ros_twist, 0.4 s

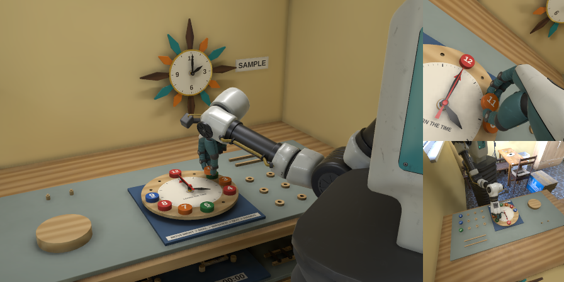R 563 -325 84, -2 0 -100, 82 -58 -1, 27, tips 15 27 124, 24 68 125, 6 69 125, -10 42 56, -22 42 51. Base. Camera -48 577 590, 52 -77 -37, -83 -56 0

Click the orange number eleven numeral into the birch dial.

twist: {linear: {x: 0.190, y: 0.120, z: 0.001}, angular: {x: 0.01, y: -0.02, z: 0.57}}
gripper: {position: 0.012}
thumb: {thumb_x: 0.000, thumb_y: 0.000, thumb_z: 0.000}
index: {index_x: 0.000, index_y: 0.000, index_z: 0.000}
middle: {middle_x: 0.000, middle_y: 0.000, middle_z: 0.000}
ring: {ring_x: 0.000, ring_y: 0.000, ring_z: 0.000}
little: {little_x: 0.000, little_y: 0.000, little_z: 0.000}
cmd_vel: {linear: {x: 0.000, y: 0.000}, angular: {z: 0.000}}
